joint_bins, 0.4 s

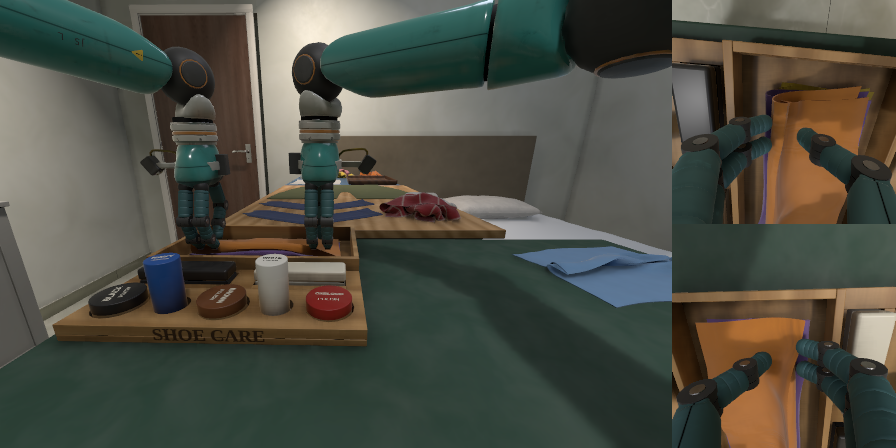R joints 108 25 -71 62 82 -88 -121, 594 24 858, 7 1 -100, -100 0 -7, 22, tips 0 -20 145, 12 19 147, -12 19 147. L joints 106 59 -82 81 -87 79 46, 600 208 856, 6 0 -100, 100 1 6, 22, tips 0 21 145, 12 -19 147, -12 -19 147. Torso joints 408. Base. Head 0 15. Camera 193 0 986, 97 0 -26, 0 -100 0

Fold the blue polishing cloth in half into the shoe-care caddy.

128 127 129 126 130 127 126 44 128 128 128 128 128 128 128 128 128 129 127 128 125 130 131 126 45 128 128 128 128 128 128 128 128 128 128 128 128 128 128 128
